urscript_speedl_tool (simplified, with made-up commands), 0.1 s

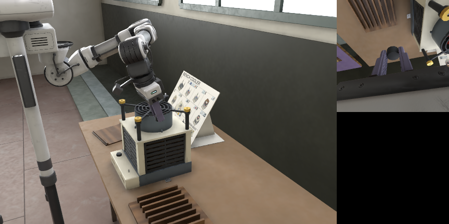R -40 380 856, 28 95 13, -41 0 91, 26. Base. Camera 725, -1 40 92, 100 2 0

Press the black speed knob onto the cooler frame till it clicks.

speedl(in_tool([0.000, 0.000, 0.000, 0.00, 0.00, 0.00]), a=5)
rq_move(219)
set_base([-0.080, 0.188, 0.00])
